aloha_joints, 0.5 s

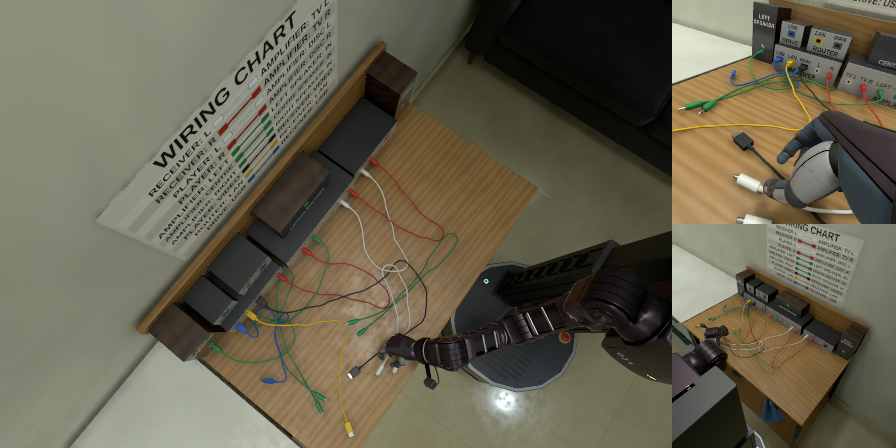R joints 10 -1 35 116 163 77 -125, 437 -406 60, 50 4 -87, 8 -100 0, 10, tips 13 23 105, 13 56 105, 5 36 63, -8 34 56, -18 33 50. Torso joints 642. Base. Camera 452 -564 1240, -19 -15 -97, -61 79 0
[0.167, -0.023, 0.613, 2.020, 2.837, 1.346, -2.183, 0.13, 0.013, 0.023, 0.105, 0.013, 0.056, 0.105, 0.005, 0.036, 0.063, -0.008, 0.034, 0.056, -0.018, 0.033, 0.050, 0.642, 0.000, 0.000, 0.000]

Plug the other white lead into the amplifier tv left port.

[0.164, 0.006, 0.548, 1.806, 2.782, 1.187, -2.024, 0.13, 0.013, 0.023, 0.105, 0.013, 0.056, 0.105, 0.005, 0.036, 0.063, -0.009, 0.034, 0.055, -0.018, 0.033, 0.051, 0.642, 0.000, 0.000, 0.000]
